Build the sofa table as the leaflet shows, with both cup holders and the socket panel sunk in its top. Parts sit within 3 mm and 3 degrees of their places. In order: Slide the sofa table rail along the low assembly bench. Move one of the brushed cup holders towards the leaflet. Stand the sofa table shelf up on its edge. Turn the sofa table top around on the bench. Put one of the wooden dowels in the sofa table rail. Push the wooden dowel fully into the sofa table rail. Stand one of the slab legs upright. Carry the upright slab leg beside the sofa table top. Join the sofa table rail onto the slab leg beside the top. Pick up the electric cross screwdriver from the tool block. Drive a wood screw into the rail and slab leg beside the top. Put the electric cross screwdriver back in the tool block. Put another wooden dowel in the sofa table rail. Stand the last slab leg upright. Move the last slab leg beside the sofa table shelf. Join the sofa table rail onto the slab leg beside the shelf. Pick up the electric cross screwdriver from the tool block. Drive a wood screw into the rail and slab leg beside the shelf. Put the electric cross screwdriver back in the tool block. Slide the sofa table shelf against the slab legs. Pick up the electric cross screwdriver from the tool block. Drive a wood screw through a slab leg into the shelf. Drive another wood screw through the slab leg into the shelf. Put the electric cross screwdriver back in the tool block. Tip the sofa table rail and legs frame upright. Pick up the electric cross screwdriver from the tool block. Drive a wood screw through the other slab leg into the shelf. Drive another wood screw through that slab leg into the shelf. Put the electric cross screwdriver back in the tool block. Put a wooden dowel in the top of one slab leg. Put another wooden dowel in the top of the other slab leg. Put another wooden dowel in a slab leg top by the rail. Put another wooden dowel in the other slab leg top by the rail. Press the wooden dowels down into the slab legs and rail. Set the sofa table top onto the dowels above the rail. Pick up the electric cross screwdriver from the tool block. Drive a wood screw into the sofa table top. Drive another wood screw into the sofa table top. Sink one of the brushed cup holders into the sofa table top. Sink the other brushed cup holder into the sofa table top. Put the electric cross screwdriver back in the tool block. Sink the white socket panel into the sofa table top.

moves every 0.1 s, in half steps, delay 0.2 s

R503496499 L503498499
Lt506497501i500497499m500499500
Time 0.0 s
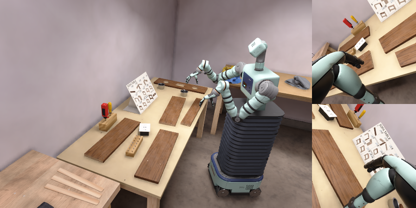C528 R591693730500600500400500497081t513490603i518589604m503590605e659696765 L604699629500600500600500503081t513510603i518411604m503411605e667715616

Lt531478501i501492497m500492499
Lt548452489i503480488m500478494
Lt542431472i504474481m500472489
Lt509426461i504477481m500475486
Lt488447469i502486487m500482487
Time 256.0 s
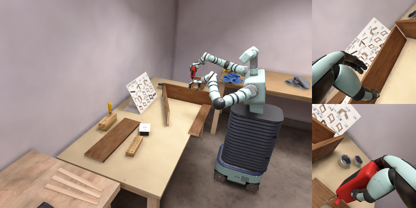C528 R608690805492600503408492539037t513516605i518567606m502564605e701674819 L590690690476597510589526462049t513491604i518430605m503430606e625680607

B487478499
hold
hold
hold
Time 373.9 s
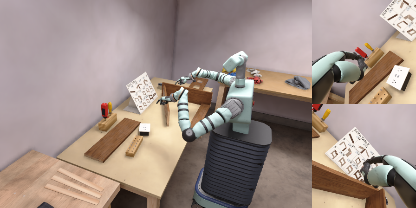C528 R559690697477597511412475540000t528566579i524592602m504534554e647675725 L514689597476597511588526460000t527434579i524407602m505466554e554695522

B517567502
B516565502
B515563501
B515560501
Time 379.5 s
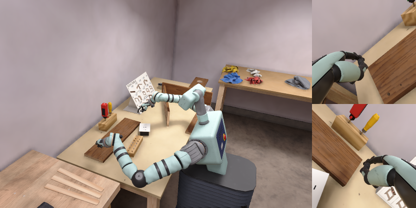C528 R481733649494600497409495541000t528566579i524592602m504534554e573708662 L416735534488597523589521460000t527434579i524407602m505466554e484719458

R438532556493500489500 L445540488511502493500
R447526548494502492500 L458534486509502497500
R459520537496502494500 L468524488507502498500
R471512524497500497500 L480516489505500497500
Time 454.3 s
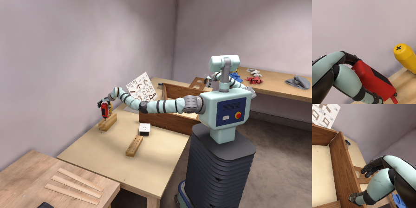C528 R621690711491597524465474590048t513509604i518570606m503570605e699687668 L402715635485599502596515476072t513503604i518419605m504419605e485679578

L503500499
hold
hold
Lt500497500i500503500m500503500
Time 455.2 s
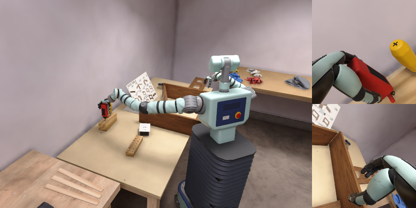C528 R621690710491597524465474590048t513509604i518570606m503570605e699687668 L402718635485599502596515476061t513497604i518424605m504424605e486680578

Lt500495500m500505500
Lt500495500m500505500
Lt500495500m500505500
Lt500495500m500505500
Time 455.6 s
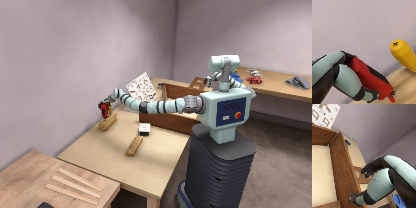C528 R621690711491597524465474590048t513509604i518570606m503570605e699687668 L402718635485599502596515476051t513492604i518426605m504430605e486680578

Lt500496500m500505500
Lt500496500m500505500
Li500504500m500501499
Lt501486498i500511500m500504499
Lt502476495i499516499m500508498
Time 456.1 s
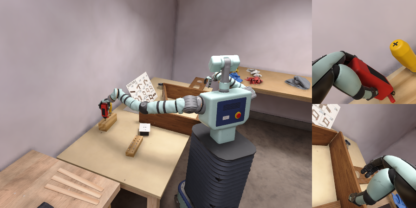C528 R621690711491597524465474590048t513509604i518570606m503570605e699687668 L402718635485599502596515476044t513487605i518426605m504435606e486680578

Lt502474493i499514499m500510498
Lt502471491i500512498m500513496
Lm500513497
Lt502471491
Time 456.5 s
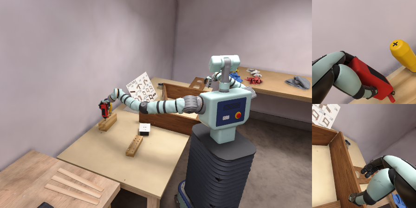C528 R621690710491597524465474590048t513509604i518570606m503570605e699687668 L402717635485599502596515476037t513485605i517436605m504436605e486680578

Lt502472492
hold
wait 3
L501498498
hold
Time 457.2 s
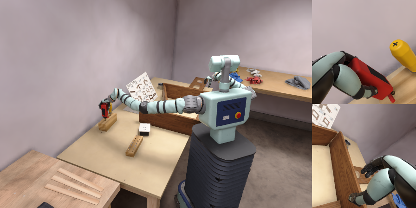C528 R621690711491597524465474590048t513509604i518570606m503570605e699687668 L402717635485599502596515476037t513485605i518436605m503436606e486680578

hold
L501488498
L501478498
L503460499
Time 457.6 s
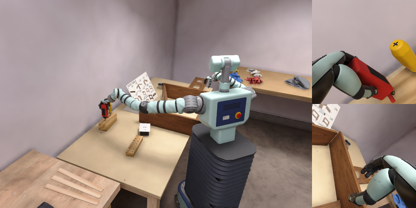C528 R621690710491597524465474590048t513509604i518570606m503570605e699687668 L402717635485599502596515476037t513485605i518436605m503436606e486679578

L505446497
L505436497
L505434497
L514440494
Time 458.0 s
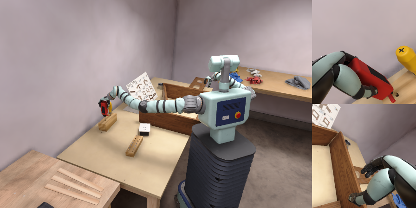C528 R621690711491597524465474590048t513509604i518570606m503570605e699687668 L402711635486599502596514476037t513485605i518436605m503436606e485677577

L526446490t502471491
L545454479
L560462471
L556472476e496498446
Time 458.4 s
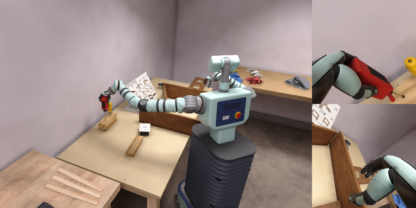C528 R621690711491597524465474590048t513509604i518570606m503570605e699687668 L404699634485599502596515476037t513485605i518436605m503436606e484674574

L541480484
L522488490
hold
hold
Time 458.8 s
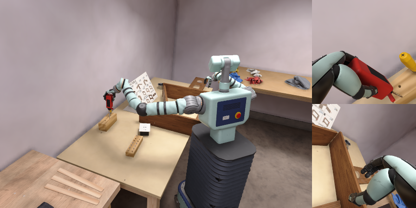C528 R621690710491597524465474590048t513509604i518570606m503570605e699687668 L415694629484599502596516476037t513485605i518436605m503436606e483674562

L504494499
hold
Le508534521
Le514560540
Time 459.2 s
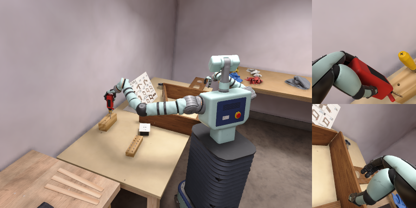C528 R621690711491597524465474590048t513509604i518570606m503570605e699687668 L415694629485599502596515476037t513485605i518436605m503436606e483674561

Le519562550
Le523556558
L504494499e530550564
Le531540567
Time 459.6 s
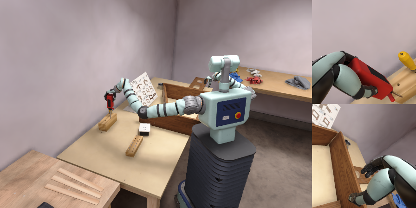C528 R621690710491597524465474590048t513509604i518570606m503570605e699687668 L415694629485599503596515476037t513485605i518436605m503436606e485684567

Le528528557
hold
L503494499
hold
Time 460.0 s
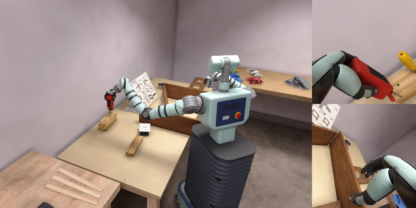C528 R621690711491597524465474590048t513509604i518570606m503570605e699687668 L416694629485599503596515476037t513485605i518436605m503436606e491693580

hold
L514490502502500501500
L524486510504504499500
L536482520506508500500
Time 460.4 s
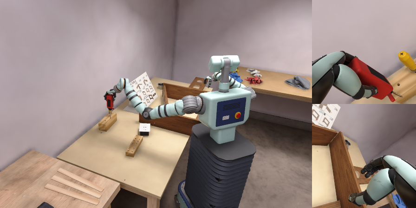C528 R621690710491597524465474590048t513509604i518570606m503570605e699687668 L415694629485599502596515476037t513485605i518436605m503436606e491693581

L550476527507512498500t501471491i499510499m501513496
L567470534509516497500
L578464540510520495500
L584462540510524495500
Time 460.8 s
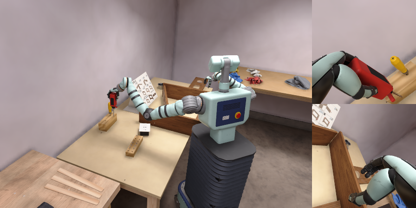C528 R621690711491597524465474590048t513509604i518570606m503570605e699687668 L423691634486599507594516471037t513485605i518436605m504436606e494696583

L589462537510526495500
L591462531508530496500
L590462527505532497500
L591466523503534499500
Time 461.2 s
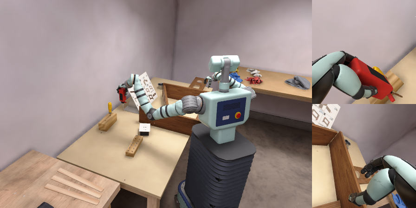C528 R621690711491597524465474590048t513509604i518570606m503570605e699687668 L441685643491598517589516456037t513485605i517436605m504436606e500700591

L593468519500534500500
L596470516497532501500
L598474515497530503500
L598476515499528504500e513506506
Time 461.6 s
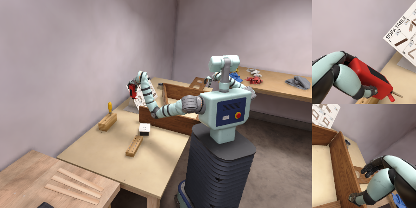C528 R621690711491597524465474590048t513509604i518570606m503570605e699687668 L461678648496598521575517436037t513485605i517436605m504436606e508702601

L600478516498526506500e453504443
L601486514496522505500e431490427
L603490514497520503500e434472439
L603492519497520501500e443458456
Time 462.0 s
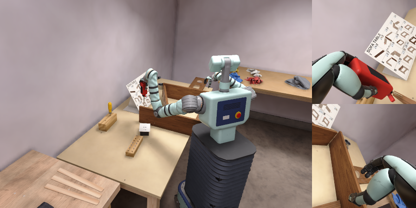C528 R621690711491597524465474590048t513509604i518570606m503570605e699687668 L482674653495598521559520422037t512485605i517436605m504436606e509703602

L603490519499518502500e452446474
L603490519499516504500e461436490
L597490519499516504500e470430503
L582490514499514502500e480436510
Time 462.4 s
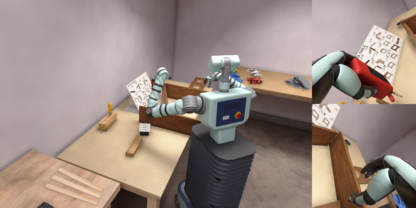C528 R621690711491597524465474590048t513509604i518570606m503570605e699687668 L505673657493598519547520414037t512485605i517436605m504436606e496694591

L566492511500510500500e492454518
L548492507502506501500e501476521
L530492504500504500500
L515492501
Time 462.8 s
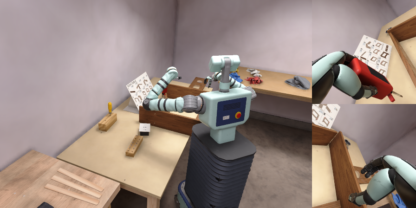C528 R621690711491597524465474590048t513509604i518570606m503570605e699687668 L521672660492598519539520410037t512485605i517436605m504436606e491680593

L505494497501502498500
hold
hold
hold
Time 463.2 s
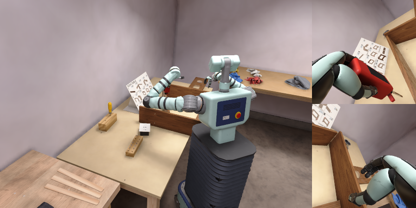C528 R621690711491597524465474590048t513509604i518570606m503570605e699687668 L527672662492598519536520409037t512485605i517436605m504436606e491678595

B500499506
B500496516
B500493527
B501490537
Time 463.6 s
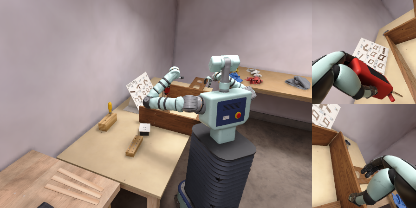C528 R620690711491597524464474590048t513509604i518570606m503570605e699687669 L526672661492598519537520409037t512485605i517436605m504436606e491678594

B501487547
B501485556
L503494499 B501483563
B502482569
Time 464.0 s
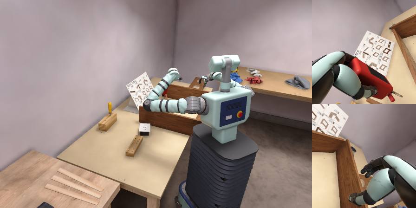C528 R608690712488597523454474585048t513509604i518570606m503570605e690687679 L520672652490598518547520414037t512485605i517436605m504436606e493678581

B502481573
B502480575
B502480576
B502481574
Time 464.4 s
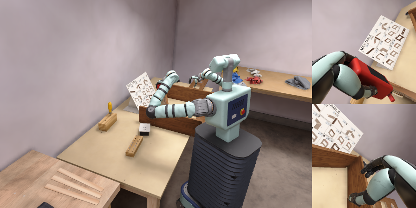C528 R584690710484597520438474574048t513509604i518570606m503570605e672687695 L511672633487598516564520426037t512485605i517436605m504436606e499678558

B501481572
B501482568
B501484561
B501486553
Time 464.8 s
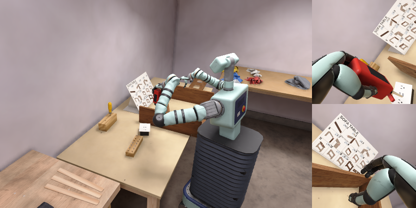C528 R559690702479597516422474557048t513509604i518570606m503570605e648687708 L506672610484598512579520443037t512485605i517436605m504436606e512678535

B501488545
B501491536
B501494525
B500496513
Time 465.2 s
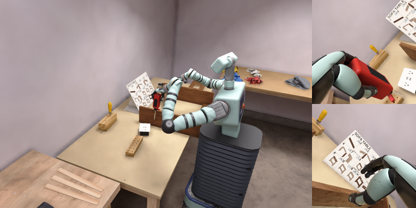C528 R543690693477597512414474543048t513509604i518570606m503570605e629687714 L506672594482598509588520457037t512485605i517436605m504436606e524678520

hold
hold
hold
hold
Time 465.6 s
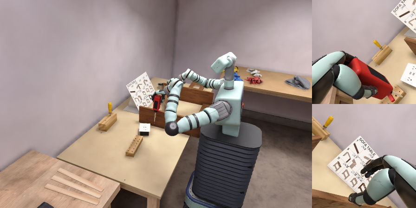C528 R538690690476597511412474539048t513509604i518570606m503570605e623687715 L506672589481598508590520461037t512485605i517436605m504436606e528678516

L496502501
L487508502
L475518505499500497500
L462528507
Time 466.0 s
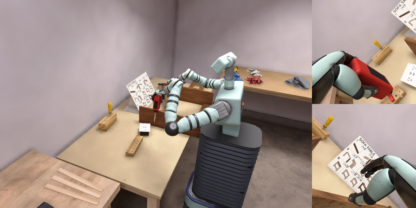C528 R538690690476597511412474539048t513509604i518570606m503570605e623687715 L505673589481598508590520461037t512485605i517436605m504436606e528679517

L449538509499500497500
L440548510497500497500e516562537
L435554513497500497500e516554535
L432556514499500496500
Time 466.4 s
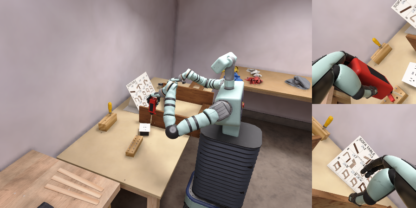C528 R538690690476597511412474539048t513509604i518570606m503570605e623687715 L496680590484598507590518461037t512485605i517436605m504436606e530688521

L433554512499500497500t502471491i501510498m499513495
L436550511499500497500
L446542510
L458532507500498500500
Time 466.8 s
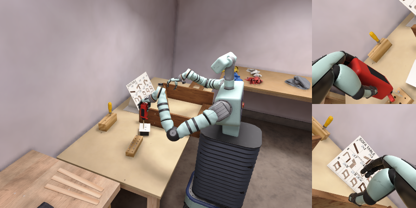C528 R538690690476597511412474539048t513509604i518570606m503570605e624687715 L481693594488599505591513460037t512485605i518436605m504436606e532696527

L471520505
L484510503500500500500
L494502500
hold
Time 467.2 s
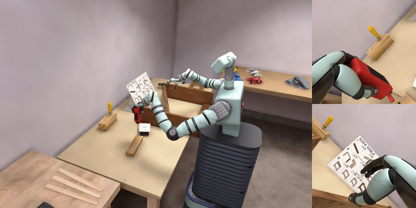C528 R538690690476597511412474539048t513509604i518570606m503570605e624687715 L471702595490599504591511461037t512485605i518436605m503436605e532697531

hold
hold
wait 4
L503496499
L503502499
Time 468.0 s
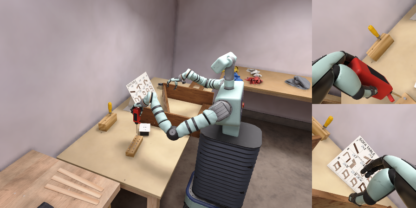C528 R538690690476597511412474539048t513509604i518570606m503570605e624687715 L470703596490599504591511461037t512485605i518436605m503436605e532697531

L503508499
L503510497501500498500
L503508497
L503504499
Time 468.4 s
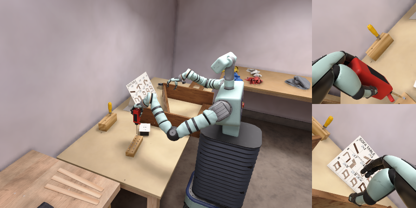C528 R538690690476597511412474539048t513509604i518570606m503570605e624687715 L470705596490599505591511461037t512485605i518436605m503436605e533698531

hold
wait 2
L504496499
L504498499
L502500501503500499500
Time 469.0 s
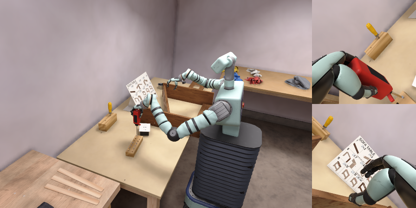C528 R538690690476597511412474539048t513509604i518570606m503570605e624687715 L470706595491600505591510461037t512485605i518436605m503436605e533699530

L502502501
L503502499
L503500497
L503502499
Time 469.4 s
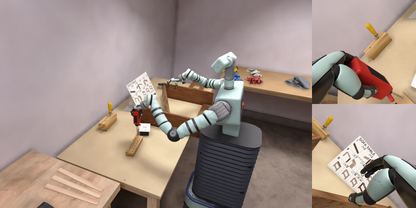C528 R538690690476597511412474539048t513509604i518570606m503570605e624687715 L470708596492600506592510461037t512485605i518436605m503436605e534700530

hold
L501502498
hold
hold
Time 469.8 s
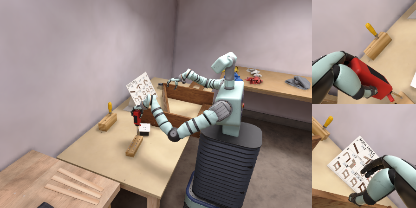C528 R538690690476597511412474539048t513509604i518570606m503570605e624687715 L470708596492599506592510461037t513485605i518436605m503436605e534700530

L503502499
L503502499
L503500499
L503492499
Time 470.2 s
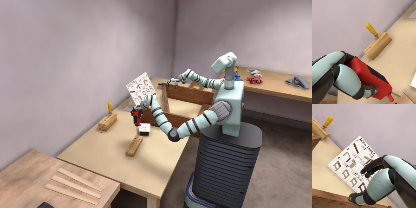C528 R538690690476597511412474539048t513509604i518570606m503570605e623687715 L470708596492599506592510461037t513485605i518436605m503436605e534700530

L503484499
L503474499
L503466499
L503466499
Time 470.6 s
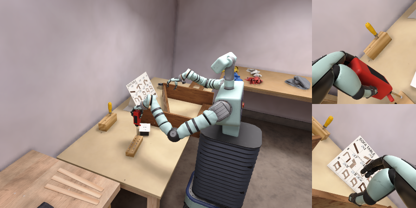C528 R538690690476597511412474539048t513509604i518570606m503570605e623687715 L470708596492600506592510461037t513485605i518436605m503436605e534700530

L503466499
L503462499
L503458499
L503452499
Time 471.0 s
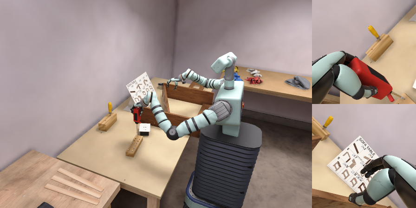C528 R538690690476597511412474539048t513509604i518570606m503570605e624687715 L470701596492600506592510461037t513485605i518436605m503436605e532697531

L504454499
L504464499
L503476499
L501486498
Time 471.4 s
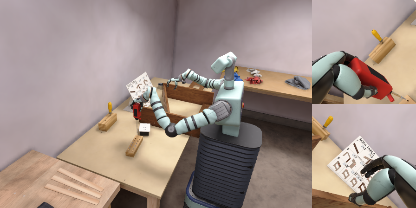C528 R538690690476597511412474539048t513509604i518570606m503570605e624687715 L470693596492600506592510461037t513485605i518436605m503436605e529692532

hold
hold
hold
B497500501
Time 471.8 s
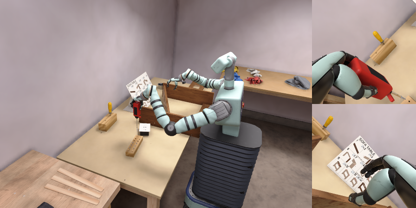C528 R538690690476597511412474539048t513509604i518570606m503570605e624687715 L470690596492600506592510461037t513485605i518436605m503436605e529690533

B487500501
B475499500
B463499501
B452499502
